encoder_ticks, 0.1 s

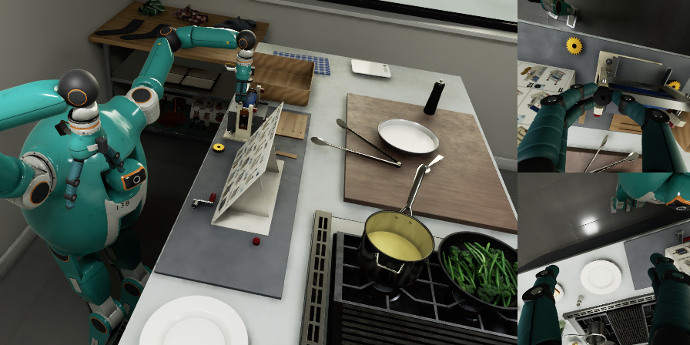R joints 4 143 42 93 -31 107 127, 277 -264 405, 0 0 -100, 0 100 0, 126, tips 0 -75 146, 12 74 147, -12 74 147. L joints 88 130 -74 102 -68 99 107, 226 588 210, -1 1 -100, -39 92 1, 18, tips 0 19 145, 12 -17 146, -12 -17 146. Torso joints 485. Base. Camera 870 -828 1078, -27 73 -62, 90 42 10
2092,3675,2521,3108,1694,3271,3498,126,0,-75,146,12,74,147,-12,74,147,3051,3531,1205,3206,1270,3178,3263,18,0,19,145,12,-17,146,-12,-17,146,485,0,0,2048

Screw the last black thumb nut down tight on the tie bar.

2089,3675,2520,3109,1693,3270,3496,126,0,-75,146,12,74,147,-12,74,147,3082,3527,1186,3209,1259,3188,2969,3,0,-3,135,12,0,139,-12,-2,140,485,0,0,2048
